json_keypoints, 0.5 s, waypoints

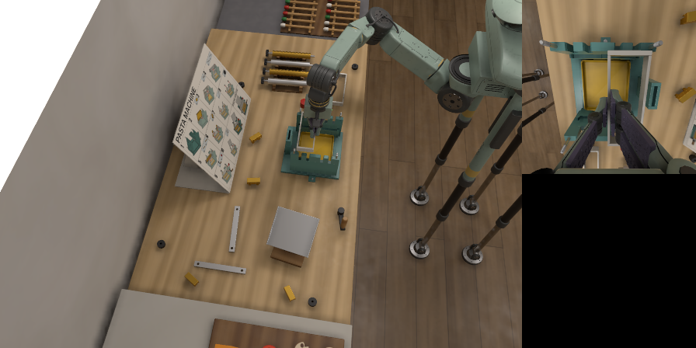R 685 210 130, 0 0 -100, 100 2 0, 3. Base. Camera 668 1179 1387, 11 -52 -85, -98 -18 -2
{"arm": {"points": [685.6, 209.9, 249.7, 673.6, 210.2, 129.7, 696.5, 210.6, 129.6]}, "base": [0.0, 0.0, 0.000]}

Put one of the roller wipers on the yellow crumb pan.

{"arm": {"points": [687.3, 210.2, 222.7, 675.5, 210.7, 102.8, 695.5, 211.0, 102.5]}}
